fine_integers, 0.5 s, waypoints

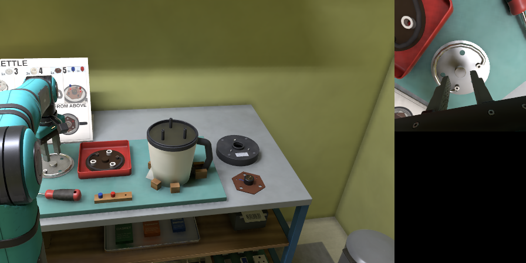R 621 -212 68, 0 0 -100, -51 86 0, 37. Base. Camera -412 10 811, 67 -51 -54, -57 -82 7
62077,-21180,6775,8238,-30284,-17,3691,0,0,0

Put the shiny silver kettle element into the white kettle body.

62242,-21090,3431,8235,-30326,-49,3691,3,-6,0
